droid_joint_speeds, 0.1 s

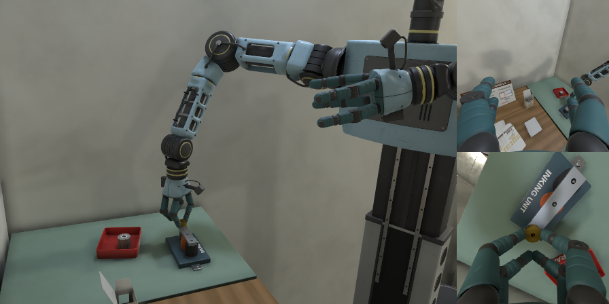R joints -56 108 -3 93 105 -31 -9, 321 -516 77, 0 0 -100, 98 22 0, 17, tips 18 -17 130, 19 17 130, -19 4 127, -19 -6 127. L joints 38 33 -33 138 -130 59 -72, 439 -23 512, 54 -81 -22, -83 -56 3, 112, tips 19 66 131, 19 -66 131, -19 -66 131, -19 66 131. Torso joints 843. Camera 1020 292 620, -72 -63 -30, -67 74 4

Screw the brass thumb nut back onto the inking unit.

[0.04, 0.33, -0.39, 0.15, 0.35, 0.39, 2.00, 0.97, 0.000, 0.000, 0.000, 0.000, 0.000, 0.000, 0.000, 0.000, 0.000, 0.000, 0.000, 0.000, -0.01, 0.00, 0.00, 0.00, 0.00, -0.01, -0.01, 0.00, 0.000, 0.000, 0.000, 0.000, 0.000, 0.000, 0.000, 0.000, 0.000, 0.000, 0.000, 0.000, 0.003]
